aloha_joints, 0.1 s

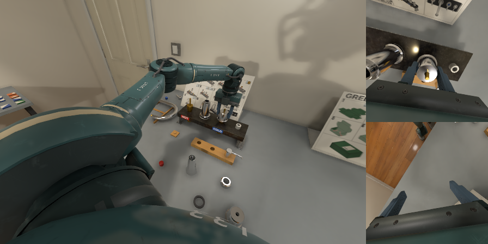R joints 138 55 -112 95 -62 106 -117, 418 -308 394, 0 1 -100, 42 91 1, 110. L joints 94 36 -103 58 -82 83 37, 597 304 145, 0 0 -100, 27 -96 0, 47. Torso joints 455. Base. Head 47 40. Camera 87 62 532, 52 56 -64, 73 -68 0
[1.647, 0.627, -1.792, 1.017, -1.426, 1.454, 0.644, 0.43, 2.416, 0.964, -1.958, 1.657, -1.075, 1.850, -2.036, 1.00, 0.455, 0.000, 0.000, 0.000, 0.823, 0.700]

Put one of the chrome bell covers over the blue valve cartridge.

[1.614, 0.624, -1.796, 1.014, -1.437, 1.418, 0.644, 0.36, 2.416, 0.965, -1.958, 1.658, -1.075, 1.850, -2.036, 1.00, 0.455, 0.000, 0.000, 0.000, 0.821, 0.699]
